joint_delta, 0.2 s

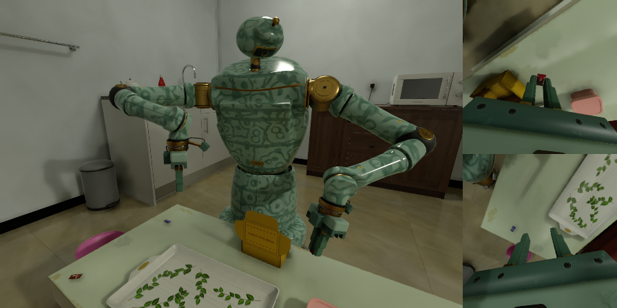R joints 120 47 -107 128 -130 94 -70, 500 -186 221, 2 -4 -100, 82 57 -1, 42. L joints 52 63 -63 121 66 -70 20, 472 248 66, 15 -21 -96, 83 56 1, 15. Torso joints 21. Base. Camera 1045 196 495, -91 -33 -26, -34 94 -1

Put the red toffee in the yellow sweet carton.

R455542478500445479571500 L507454501567476376715485 B500500500
